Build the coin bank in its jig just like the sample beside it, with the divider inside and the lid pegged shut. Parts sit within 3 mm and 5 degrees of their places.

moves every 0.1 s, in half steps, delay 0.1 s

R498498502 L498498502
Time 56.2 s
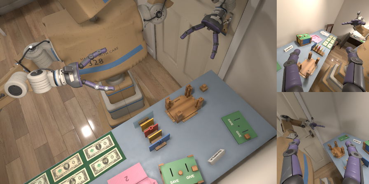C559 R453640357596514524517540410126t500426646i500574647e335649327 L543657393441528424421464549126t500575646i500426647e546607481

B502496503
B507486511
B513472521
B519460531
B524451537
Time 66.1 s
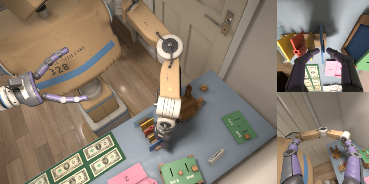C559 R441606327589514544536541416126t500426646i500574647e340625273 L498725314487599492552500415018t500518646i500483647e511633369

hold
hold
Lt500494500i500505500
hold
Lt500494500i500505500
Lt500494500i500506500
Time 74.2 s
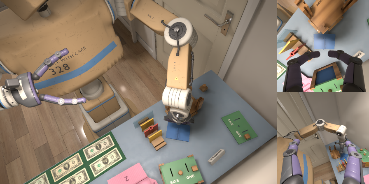C559 R441606325591514539531540414126t500426646i500574647e337626276 L520713330503599513598500482017t500520628i500486628e521616367

hold
hold
hold
hold
hold
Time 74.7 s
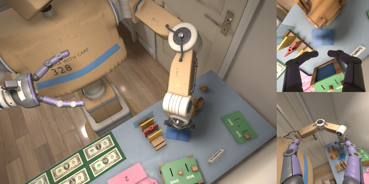C559 R441605324592514536528540413126t500426646i500574647e335625278 L520713326503599513598500479022t500520630i500481630e523616363

hold
hold
hold
L500516504
L500536504
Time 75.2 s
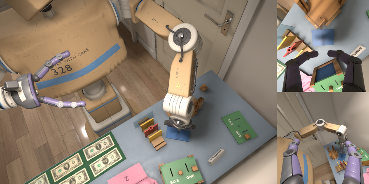C559 R441606324592514536528541413126t500426646i500574647e335625278 L520714325503599513598500479022t500520630i500481630e522616363

L500556504
L500566502
L500572504
L500570504
L500556504
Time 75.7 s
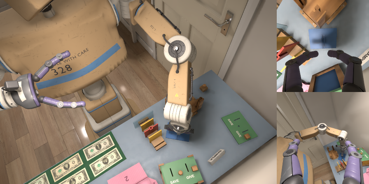C559 R441606324592514536528541413126t500426646i500574647e335625278 L521728325503599514598500479022t500520630i500481630e518627360

L500538502
L500518504
hold
hold
hold
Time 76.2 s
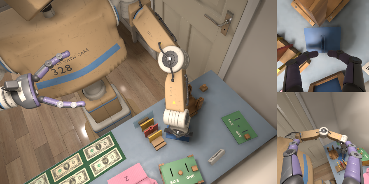C559 R441606324592514536528541413126t500426646i500574647e335625278 L521738326503599514598500479022t500520630i500481630e514635359

hold
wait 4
L500508504
L500520504
L500528504
L500530506500500500500e466544496
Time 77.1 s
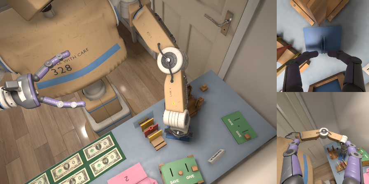C559 R441606324592514536528541413126t500426646i500574647e335625278 L521740325503599513598500479022t500520630i500481630e513637359

L498524506e468540496
L498516506e472526496
L500510504e478516496
L500506504500500500500e482512496
Le486510498
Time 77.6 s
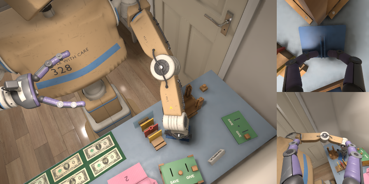C559 R441606324592514536528541413126t500426646i500574647e335625278 L521746326503599514598500479022t500520630i500481630e506644359

hold
hold
hold
Lt500495500i500504500
hold
Li500504500
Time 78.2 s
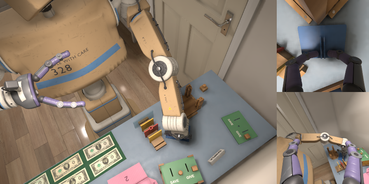C559 R441606324592514536528541413126t500426646i500574647e335625278 L521747325503599514598500479021t500519630i500481630e505645358

Lt500497501i500504501
Li500504501
Lt500498501i500504501
Lt500497500i500505500
Lt500496500i500500499
Lt500500499i500503498
Lt500499498i500505497
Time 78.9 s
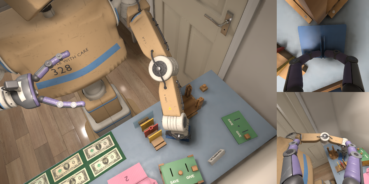C559 R441606324592514536528541413126t500426646i500574647e335625278 L521747325503599514598500479008t500512630i500488631e505645358

hold
Lt500498499
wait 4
L500498508
hold
hold
L500492506
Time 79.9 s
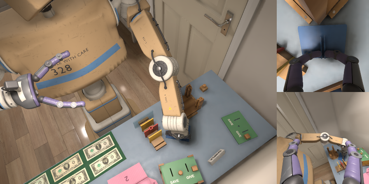C559 R441606324592514536528541413126t500426646i500574647e335625278 L521747326503599514598500479007t500513629i500489630e506645359

L500488506
L500484502
L498482500t500497499i500505498
L496482500t500496498i500506497
L496484502i500507497
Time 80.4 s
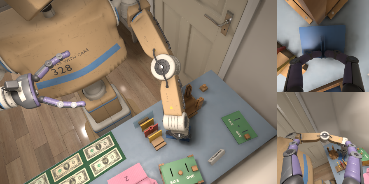C559 R441606324592514536528541413126t500426646i500574647e335625278 L521745325503599514598500479007t500513630i500489630e507643359

L498488504i500505498
L500492504t500498499i500503499
hold
hold
hold
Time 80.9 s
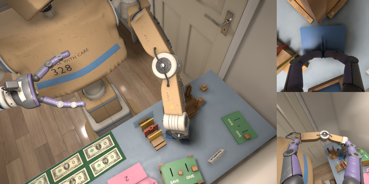C559 R441606324592514536528541413126t500426646i500574647e335625278 L521743325503599514598500479007t500513630i500489630e508641358

hold
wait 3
L500496506496500502500
L500492506492500502500
L504486504484500504500
L504482502478500504500
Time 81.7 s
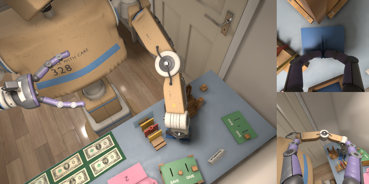C559 R441606324592514536528541413126t500426646i500574647e335625278 L521743325502599512598500479007t500513630i500489630e512640360

L504480502474500506500
L504478502472500506500
L502478502472500508500t500497499i500504498
L502478500472500508500
L504478500472500506500
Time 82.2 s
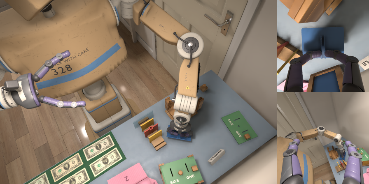C559 R441606324592514536528541413126t500426646i500574647e335626278 L521738324498599489598500479007t500513630i500489630e531635375

L504480500472500506500
L502480500472500508500
L502480500472500508500
L504480500472500506500
L504480500472500506500
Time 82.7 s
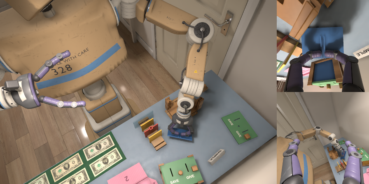C559 R441606324592514536528541413126t500426646i500574647e335626278 L522733323492593465598501479007t500512630i500489631e541635391

L502482500472500506500
L502482500472500506500t500497498
L502484500476500506500i500505498
R498498502 L502486502480500504500
L502484502486500502500i500506497
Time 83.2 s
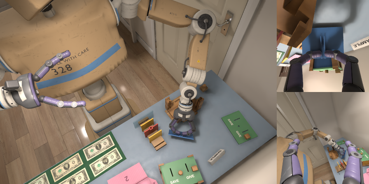C559 R441606324592514536528541413126t500426646i500574647e335626278 L523729322487582444598501479007t500512630i500489631e544637404

L500482502t500496498
L498486500t500497498i500505498
Li500504498
hold
hold
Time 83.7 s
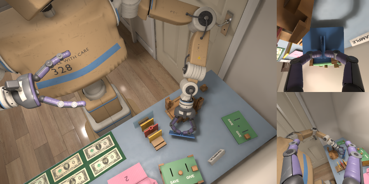C559 R441606324592514536528541413126t500426646i500574647e335626278 L524726321487578439598500479006t500512630i500489631e545637408

hold
hold
L498496498
hold
L498496498
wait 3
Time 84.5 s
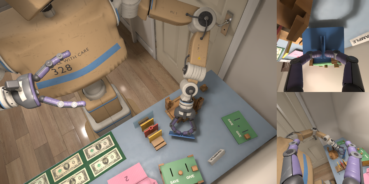C559 R441606324592514536528541413126t500426646i500574647e335626278 L524726321487578439598500479006t500512630i500489631e545637407

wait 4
L498484502
L498468502
L498450502
L498438502e510464508
L498430500e510460508
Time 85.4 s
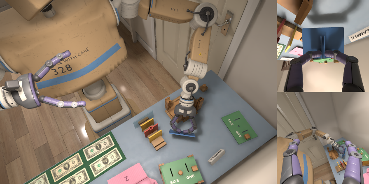C559 R441606324592514536528541413126t500426646i500574647e335626278 L523719321487578439598500479006t500512630i500489631e546634409

L500428502500502500500i500505497e508462510
L500434512500506502500e508462520
L500442524500514502500e506470526
L502462542500524502500e504480538
L502482556500534502500i500506497e502488544
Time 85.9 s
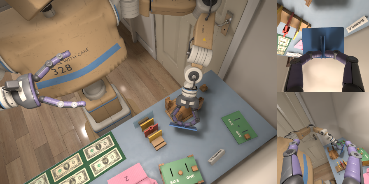C559 R441606324592514536528541413126t500426646i500574647e335626278 L524703324482578440596501472006t500512630i500489631e548624414

L504492564500540502500t500496498e500490544
L504498568500540502500i500507496e500490536
L502498566500540502500t500495497i500508495
L502498566500540502500t500494497i500509495
L504496566500542502500
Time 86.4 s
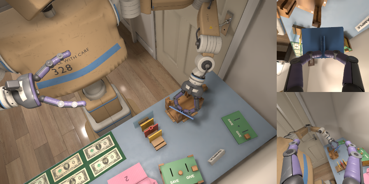C559 R441606324592514536528541413126t500426646i500574647e336626278 L524702339463577448583502444006t500512630i500489631e548621426

L502498568500542502500
L500498562502538500500
L502502558502536500500
L500518546502528500500
L498534532500520500500
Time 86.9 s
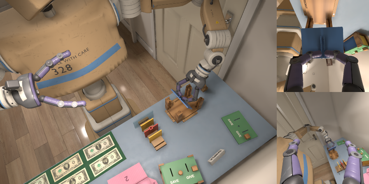C559 R441606324592514536528541413126t500426646i500574647e336626278 L525703358446577466556503417006t500512631i500489631e548619429

L498544516500510500500t500496497i500506496
L498548506t500497498i500504498
L498552502
L498550500i500505497
L496550502t500496498i500506497
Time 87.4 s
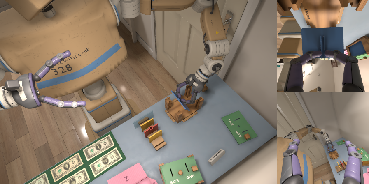C559 R441606324592514536528541413126t500426646i500574647e336626278 L525716361443576470550503414006t500512630i500489631e548623424

L496546502t500496497i500507496
L498536502t500495497i500508496
L498524502t500496497i500507496
L498510500i500506497
L498502500t500497498i500504498
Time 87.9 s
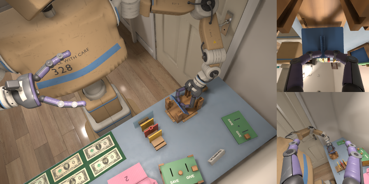C559 R441606324592514536528541413126t500426646i500574647e336626278 L525726361443577470550503414006t500512630i500489631e548629420

hold
hold
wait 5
L494502500
L492508500
L492510498498498498500
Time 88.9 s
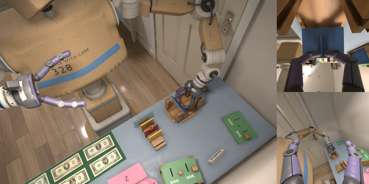C559 R441606324592514536528541413126t500426646i500574647e336626278 L525727361443577470550503414006t500512630i500489631e547630419

L492508496
L492506498
L492504498
hold
hold
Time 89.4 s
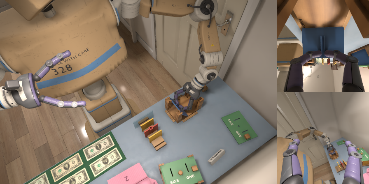C559 R441606324592514536528541413126t500426646i500574647e336626278 L523729360444577468551502414006t500512630i500489631e547632419

hold
Lt500499500i500502499
Lt500501500i500501500
Lt500502500i500498500
Lt500505500i500495500
Lt500507500i500491500
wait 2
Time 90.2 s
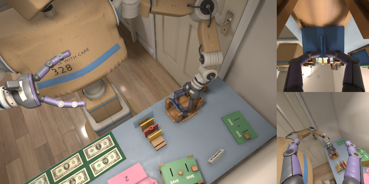C559 R441606324592514536528541413126t500426646i500574647e336626278 L523729360444577468551502414015t500517630i500485631e547632419

hold
hold
hold
hold
hold
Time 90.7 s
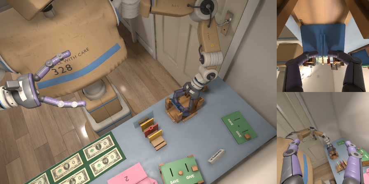C559 R441606324592514536528541413126t500426646i500574647e336626278 L523729360444577468551502414023t500520630i500481631e547632419

hold
L504488504
L508480508
L510468508
L506458506
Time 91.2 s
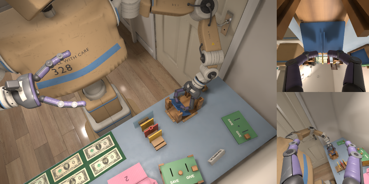C559 R441606324592514536528541413126t500426646i500574647e336626278 L524728361445577468551502414023t500520630i500480631e547631420

L500448500e502466514
L494440498
L490438496500500500500
L490442498
L492454498
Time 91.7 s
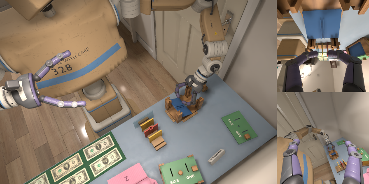C559 R441606324592514536528540413126t500426646i500574647e335626278 L525716361445577468551501414023t500520630i500480631e548623425

L494468498
L496484500
hold
hold
hold
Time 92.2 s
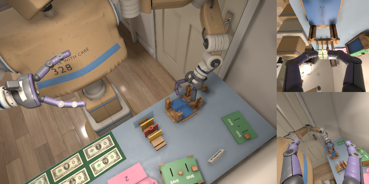C559 R441606324592514536528541413126t500426646i500574647e335626278 L524708360445577468552501414023t500520630i500480631e548621428

hold
L498500500504500492500
L498504500510500484500
L498510500516500472500
L498518502522498462500
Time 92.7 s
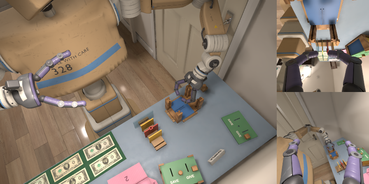C559 R441606324592514536528541413126t500426646i500574647e335626278 L524709360449581471552502414023t500520630i500480631e548620427

L496524502528498454500
L498530502530500450500
L498540500530500448500
L498550500528500452500e481510376
L496556500518500468500
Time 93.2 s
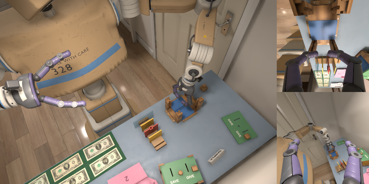C559 R441606324592514536528541413126t500426646i500574647e336626278 L525717361485599492553501415023t500520630i500480631e548619411

L496558500510500482500
L494560502504500492500
L496554502
L496542502
L496530500
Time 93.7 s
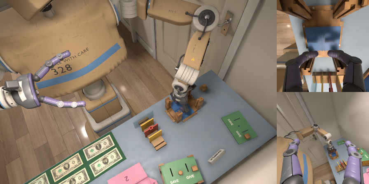C559 R441606324592514536528541413126t500426646i500574647e335625278 L525733361501600502553501415023t500520630i500480631e544627395

L498514502
hold
hold
hold
hold
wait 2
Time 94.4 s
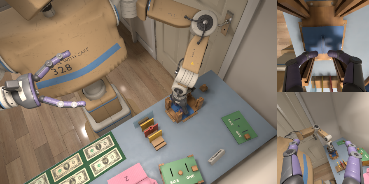C559 R441606324592514536528541413126t500426646i500574647e335626278 L525737361501600501553500415023t500520630i500480631e543630395

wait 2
L498510500
L500522500
L500524500500502500500
L498520500
L498514502
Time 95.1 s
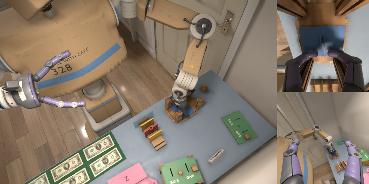C559 R441606324592514536528541413126t500426646i500574647e335626278 L525742361501600501552501415023t500520630i500480631e542632394

L498510502
hold
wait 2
Lt500494500i500505500
hold
Li500505500
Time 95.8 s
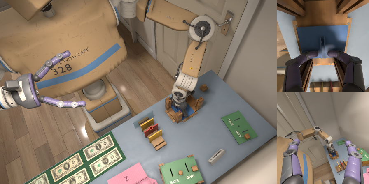C559 R441606324592514536528541413126t500426646i500574647e335626278 L525744361501600501552500415021t500519630i500481631e542634393

Lt500497500i500505500
Lt500498500i500505500
Lt500498500i500505500
Lt500502500i500501500
Lt500500499i500503498
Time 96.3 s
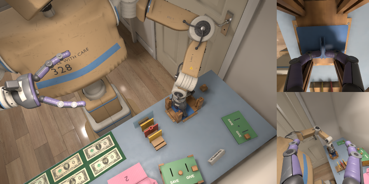C559 R441606324592514536528541413126t500426646i500574647e335626278 L525744361501600501552500415009t500513630i500488631e542634393

Lt500498498i500504497
hold
Lt500496499
Lt500497499
hold
Li500504499
hold
L500494502
L500488502498500500500
L500482502
L500480502498500502500t500496498i500505497
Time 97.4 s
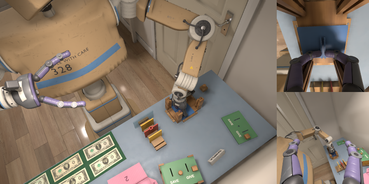C559 R441606324592514536528541413126t500426646i500574647e335626278 L525743361501600501552500415007t500513629i500490630e542634394

L500478502498500504500i500506497
L502476502496500506500t500495498i500507497
L502474502492500512500i500508496
L502474502490500518500
L502478504488500520500t500494497
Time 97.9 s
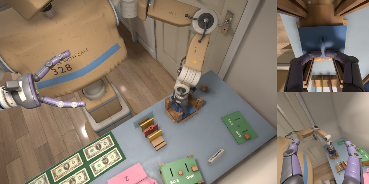C559 R441606324592514536528541413126t500426646i500574647e335626278 L525738361496600497552500415007t500513630i500490631e545630399

L502480504486500524500
L500484504484500526500
L500486502484500524500
L500486502484498524500
L500486502484500524500
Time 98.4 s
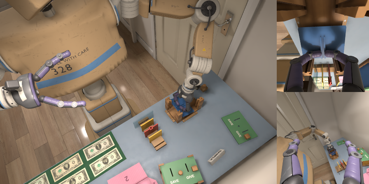C559 R441606324592514536528541413126t500426646i500574647e335626278 L525734361478596486552500415006t500512630i500489631e547628412

L500488502484500526500
L498488502484500526500
L498488502484500524500
L498488502484500524500
L496490500486500526500
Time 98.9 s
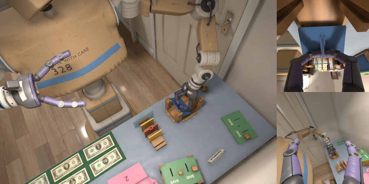C559 R441606324592514536528541413126t500426646i500574647e335626278 L525731361457586473552500415006t500512630i500489631e547630419

L496490500486500526500
L498490500484500524500
L498492500484500524500
L496494500484500524500
L496494500486498522500
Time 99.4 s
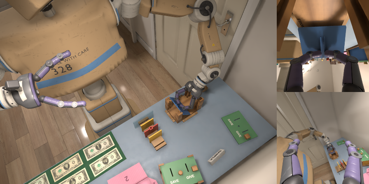C559 R441606324592514536528541413126t500426646i500574647e335626278 L524728360439570463552500415006t500512630i500489631e546634420

L496496500488498518500
L496496500492500512500
L496496500496500506500
hold
hold
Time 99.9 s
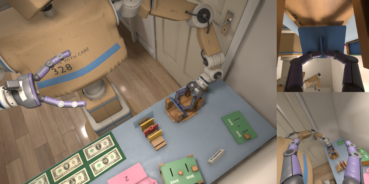C559 R441606324592514536528541413126t500426646i500574647e335626278 L524728360429555456552500415006t500512630i500489631e545640419

hold
L498498502
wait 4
L496496500
L494496498
L494496498
L492496498
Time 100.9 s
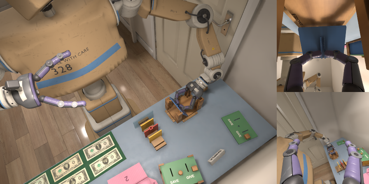C559 R441606324592514536528541413126t500426646i500574647e335626278 L523728360429555456553500415006t500512630i500489631e545640419

L492496498500502500500
L492498498
hold
hold
hold
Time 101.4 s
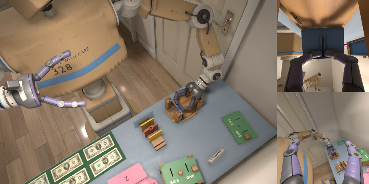C559 R441606324592514536528541413126t500426646i500574647e335626278 L522728359428554457552500415006t500512630i500489631e544640418

hold
hold
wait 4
L496500500
hold
L498500502
